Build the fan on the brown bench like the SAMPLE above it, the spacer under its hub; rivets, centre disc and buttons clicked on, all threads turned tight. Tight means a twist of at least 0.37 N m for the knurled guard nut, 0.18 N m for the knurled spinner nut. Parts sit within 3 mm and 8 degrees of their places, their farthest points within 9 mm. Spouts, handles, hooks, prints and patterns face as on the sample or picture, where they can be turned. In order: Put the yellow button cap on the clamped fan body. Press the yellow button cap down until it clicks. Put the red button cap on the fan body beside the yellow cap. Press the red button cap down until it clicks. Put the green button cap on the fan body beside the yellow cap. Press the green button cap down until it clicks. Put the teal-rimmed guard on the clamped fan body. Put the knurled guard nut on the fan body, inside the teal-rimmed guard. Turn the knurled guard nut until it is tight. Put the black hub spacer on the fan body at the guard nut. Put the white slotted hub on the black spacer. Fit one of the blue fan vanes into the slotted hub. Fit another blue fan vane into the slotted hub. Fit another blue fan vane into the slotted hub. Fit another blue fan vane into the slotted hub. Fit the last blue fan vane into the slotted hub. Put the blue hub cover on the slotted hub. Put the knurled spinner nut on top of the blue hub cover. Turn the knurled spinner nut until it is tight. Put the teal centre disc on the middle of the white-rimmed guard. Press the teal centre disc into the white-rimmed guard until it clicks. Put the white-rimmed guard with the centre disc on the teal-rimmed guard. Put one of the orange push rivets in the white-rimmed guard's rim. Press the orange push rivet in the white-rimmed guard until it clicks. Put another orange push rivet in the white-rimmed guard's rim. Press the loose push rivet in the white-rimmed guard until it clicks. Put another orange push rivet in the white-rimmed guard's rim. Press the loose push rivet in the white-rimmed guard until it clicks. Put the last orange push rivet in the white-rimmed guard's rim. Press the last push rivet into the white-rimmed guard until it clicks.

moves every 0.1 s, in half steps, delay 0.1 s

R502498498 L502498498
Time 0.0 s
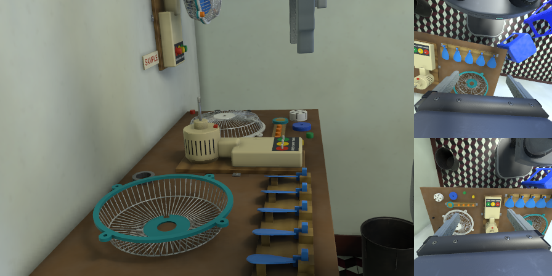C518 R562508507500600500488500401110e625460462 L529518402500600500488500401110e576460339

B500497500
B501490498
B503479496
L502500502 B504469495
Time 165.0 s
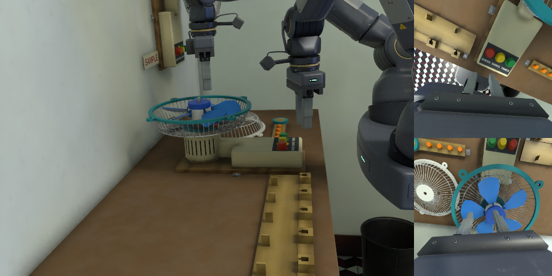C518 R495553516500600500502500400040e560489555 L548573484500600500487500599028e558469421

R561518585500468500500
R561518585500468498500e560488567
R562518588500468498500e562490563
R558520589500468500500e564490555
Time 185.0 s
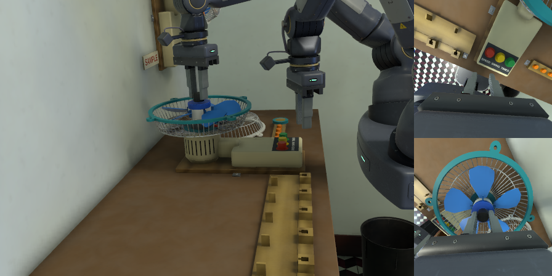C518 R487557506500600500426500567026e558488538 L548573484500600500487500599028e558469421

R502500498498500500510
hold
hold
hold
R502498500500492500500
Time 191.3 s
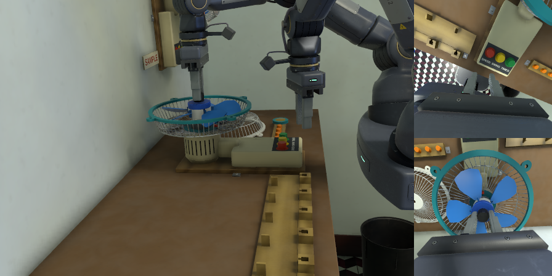C518 R487557506500600500462500407026e555493545 L548573484500600500487500599028e558469421

R504498499500600500500
R504498499500602500500
R504498499500602500500
R504498499500604500500
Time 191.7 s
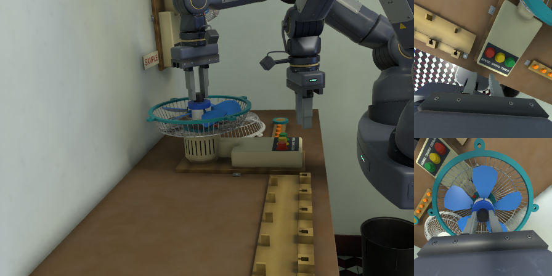C518 R487557506500600500413500451026e556491544 L548573484500600500487500599028e558469421

R504498499500604500500e502494488
R504498499500602500500
R502498498500604500500
R502498498500596500500
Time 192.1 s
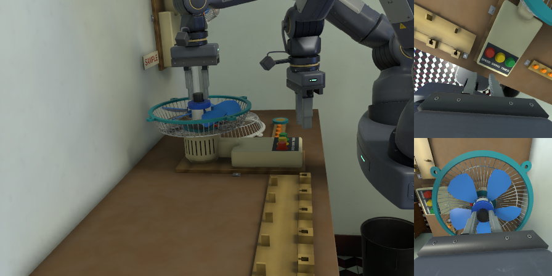C518 R487557506500600500404500528026e557489541 L548573484500600500487500599028e558469421

R502498498500558500500
hold
R502498498500502500500
hold
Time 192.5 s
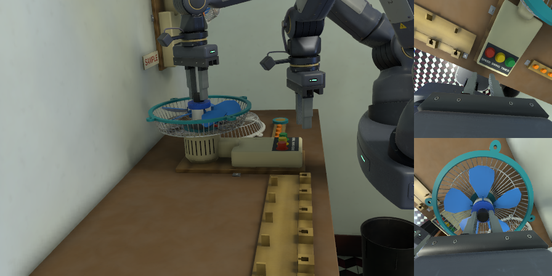C518 R487557506500600500426500568026e558487538 L548573484500600500487500599028e558469421

R502498498500500500510
R502498498500500500509
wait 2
R502500500500492500500
R502500502500456500500
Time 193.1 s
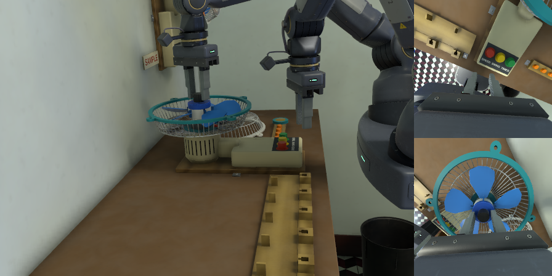C518 R487557505500600500426500567035e558487538 L548573484500600500487500599028e558469421

R502498502500418500500e493514519
R502498500500400500500
R502500502500396500500
R502500500500398500500
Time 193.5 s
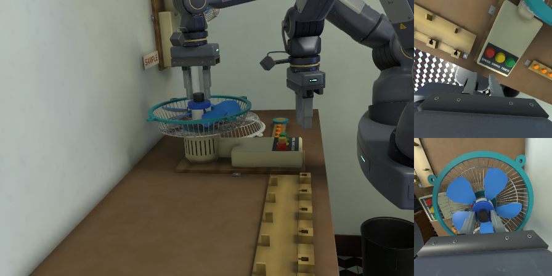C518 R487557505500600500401500512035e556490541 L548573484500600500487500599028e558469421

R504500501500398500500
R504498499500398500500
R502498500500398500500e491518517
R502498500500396500500
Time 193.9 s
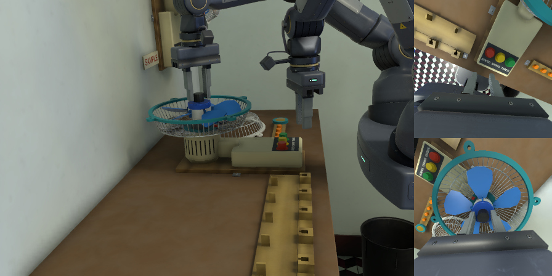C518 R487558505500600500415500447035e556491543 L548573484500600500487500599028e558469421

R502498502500396500500
R502498500500398500500
R502500500500396500500
R502500500500400500500e490518510
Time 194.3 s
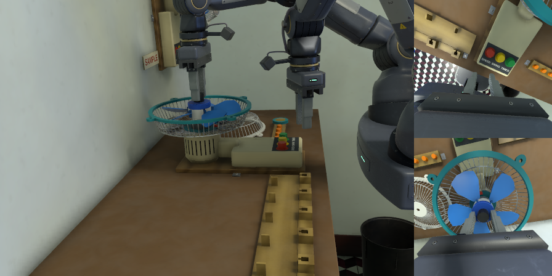C518 R487557505500600500487500401035e554495547 L548573484500600500487500599028e558469421

R502498498500396500500
R502498500500396500500
R502498500500398500500
R502498500500398500500e492518509
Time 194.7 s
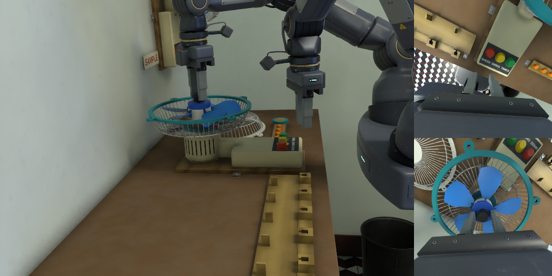C518 R487557505500600500553500415035e553497549 L548573484500600500487500599028e558469421

R502500498500398500500
R502500500500398502500
R502498500500398502500
R502498500502398500500e493518507
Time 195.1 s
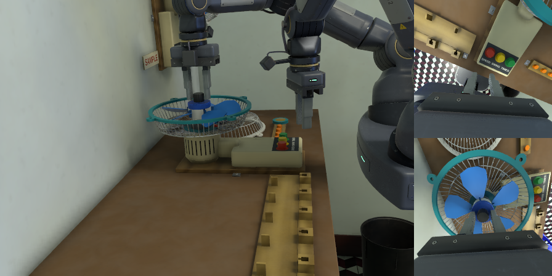C518 R487558505500600499599500487035e552500551 L548573484500600500487500599028e558469421

R502500500502396500500
R502498500500398500500
R502498498500398500500
R502498498500398500500e493516505
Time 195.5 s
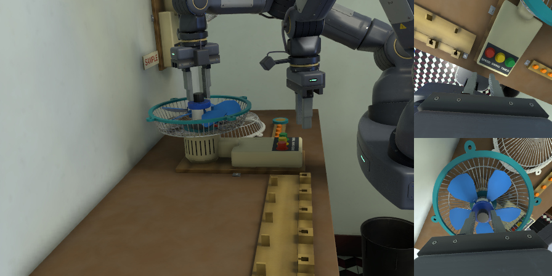C518 R487557505500600500579500561035e550503552 L548573484500600500487500599028e558469421

R502498500500398500500
R502500502500398500500
R504500501500404500500
R504498499500440500500
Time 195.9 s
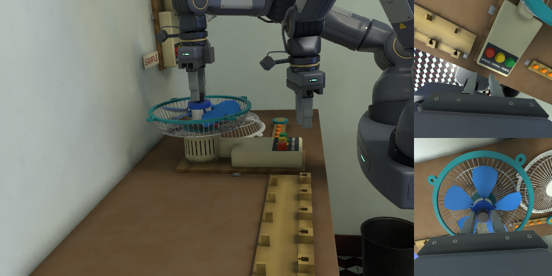C518 R487558506500600500523500597035e549505553 L548573484500600500487500599028e558469421

R502498500500478500500
hold
R502498500500502500483
hold
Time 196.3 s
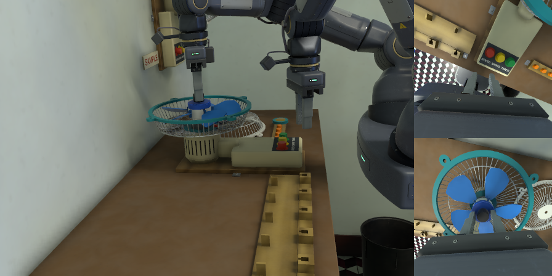C518 R487558506500600500496500600035e549506553 L548573484500600500487500599028e558469421

hold
hold
hold
hold
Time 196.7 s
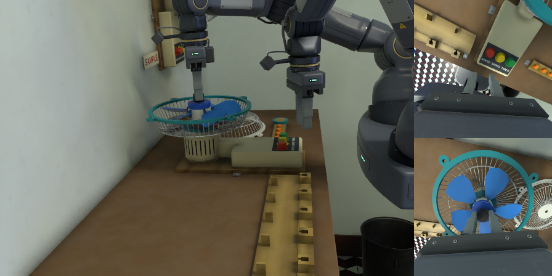C518 R487557505500600500497500600026e549506553 L548573484500600500487500599028e558469421

R502500500500506502492
R502500500500542502500e496504499
R502500500500582500500
R502500500500600500500
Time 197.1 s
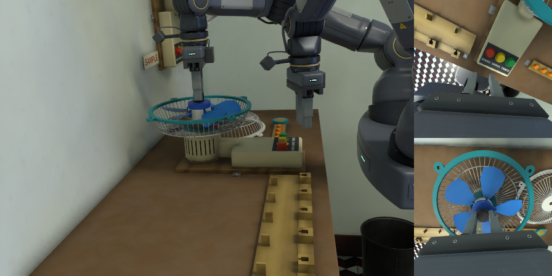C518 R487557505500600500519500598026e549506553 L548573484500600500487500599028e558469421

R502500500500602500500
R502500500500600500500e503494496
R502500500500600500500
R502500500500602500500
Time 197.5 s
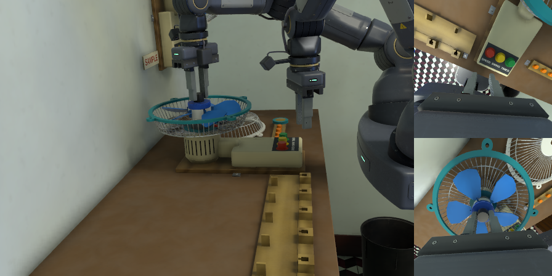C518 R487557505500600500582500557026e550503552 L548573484500600500487500599028e558469421

R502500500500600500500
R502500500500602500500e503492494
R502500500500604500500
R504500501500602500500
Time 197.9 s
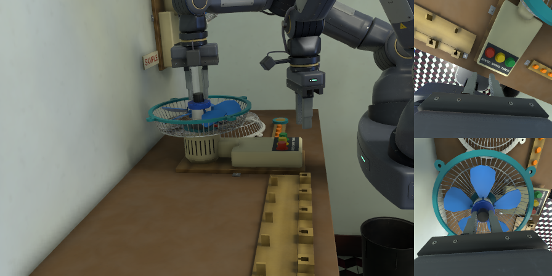C518 R487558505500600500599500484026e551501551 L548573484500600500487500599028e558469421

R504500501500604500500
R504500501500602500500e505492495
R504500501500602500500
R504500501500602500500
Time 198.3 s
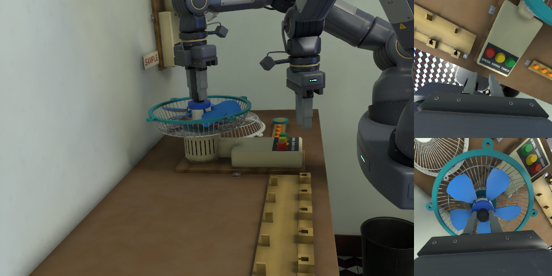C518 R487558505500600500558500418026e552498549 L548574484500600500487500599028e558469421

R504500501500600500500
R504500501500600500500e503492492
R504500501500602500500
R504500499500602500500
